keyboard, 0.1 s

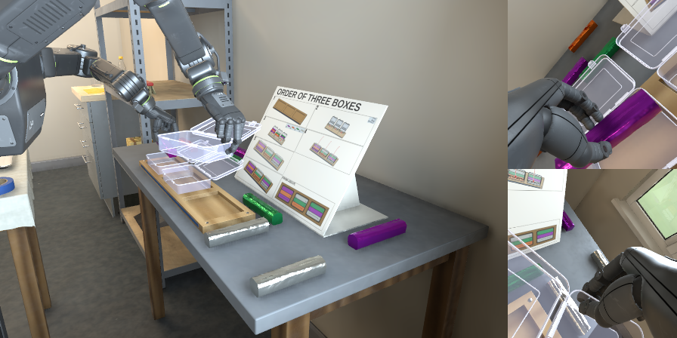R -51 213 774, -5 100 4, 75 7 -66, 0, tips 12 32 104, 20 40 105, 4 42 105, -9 36 47, -19 35 42. L -273 294 1150, -3 100 6, -88 1 -47, 22, tips 13 -20 104, 21 -55 105, 5 -55 105, -9 -36 47, -18 -35 43. Base. Camera 391, 0 32 95, 100 1 0

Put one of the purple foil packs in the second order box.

R> d1 f24 w2 e5 L> x15
